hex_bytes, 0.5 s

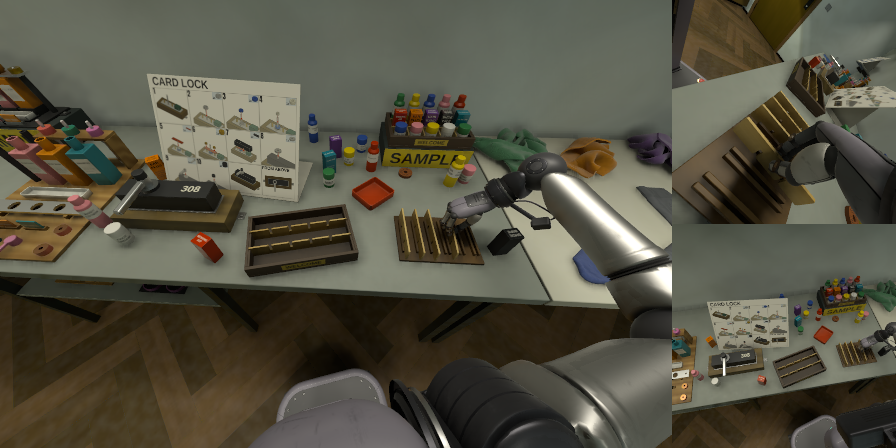R 286 452 336, 0 100 0, -100 0 6, 0, tips 13 35 104, 18 46 105, 6 45 105, -8 32 49. Base. Head -13 52. Camera 492, 0 78 62, 100 0 0

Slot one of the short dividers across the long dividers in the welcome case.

848AA75597FB7FC7A9FFF800800800800800800800800800800800800800800800800800
